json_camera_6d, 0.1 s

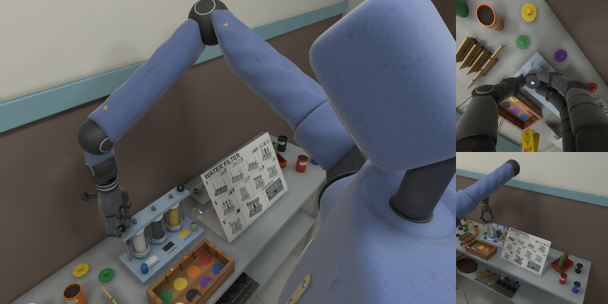R -348 244 957, -1 81 58, -2 -58 81, 17, tips 0 -22 176, 15 18 177, -15 17 177. Base. Camera 1822, 2 -81 -58
{"arm": {"position": [-0.348, 0.244, 0.957], "rotation": [-1.000, 0.000, -0.021, -0.017, -0.583, 0.812], "gripper": 0.017, "thumb": [0.000, -0.022, 0.176], "index": [0.015, 0.018, 0.177], "middle": [-0.015, 0.017, 0.177]}, "base": [0.000, 0.000, 0.000]}

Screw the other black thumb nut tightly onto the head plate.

{"arm": {"position": [-0.349, 0.244, 0.957], "rotation": [-0.913, -0.246, 0.325, 0.407, -0.526, 0.746], "gripper": 0.002, "thumb": [0.000, -0.008, 0.171], "index": [0.015, 0.009, 0.174], "middle": [-0.015, 0.010, 0.174]}, "base": [0.000, 0.000, -0.001]}
